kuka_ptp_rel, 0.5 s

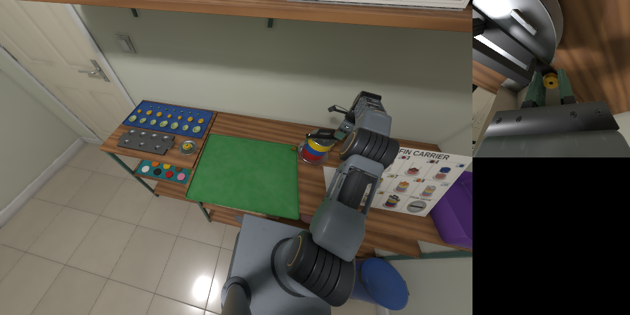R joints 17 61 45 0 73 -80, 658 -182 165, 1 -1 -100, 89 -45 1, 24. Torso joints 547. Base. Head 14 55. Camera 9 184 744, 55 14 -82, 25 -97 0

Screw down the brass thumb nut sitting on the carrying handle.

PTP_REL {A1 -0.12, A2 -0.36, A3 0.69, A4 -0.33, A5 -0.39, A6 61.35}
GRIP(16.6)
